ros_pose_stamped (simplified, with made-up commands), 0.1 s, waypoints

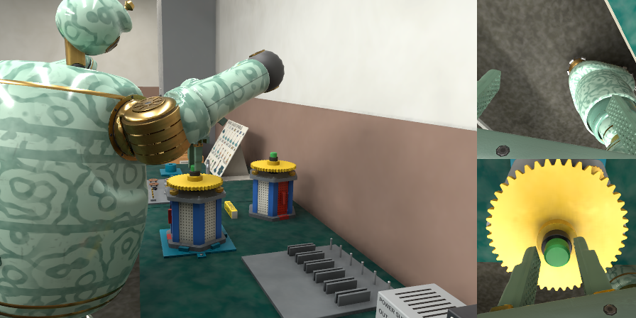R 450 -22 240, 0 0 -100, -46 -89 0, 36. L 382 399 323, 0 1 -100, 0 -100 -1, 110. Base. Camera -399 -734 487, 82 54 -20, 55 -83 1
right_pose: {position: {x: 0.4497, y: -0.0218, z: 0.2400}, orientation: {x: 0.972, y: -0.236, z: 0.000, w: 0.000}}
right_gripper: {position: 0.0360}
left_pose: {position: {x: 0.3817, y: 0.3989, z: 0.3229}, orientation: {x: -1.000, y: 0.000, z: 0.002, w: 0.004}}
left_gripper: {position: 0.1100}
base: {forward: 0.0000, left: 0.0000, turn_left: 0.000}

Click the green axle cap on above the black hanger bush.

right_pose: {position: {x: 0.4491, y: -0.0219, z: 0.2411}, orientation: {x: 0.972, y: -0.235, z: 0.000, w: 0.001}}
left_pose: {position: {x: 0.3814, y: 0.3983, z: 0.3224}, orientation: {x: -1.000, y: 0.000, z: 0.000, w: 0.000}}
base: {forward: 0.0001, left: -0.0002, turn_left: 0.000}
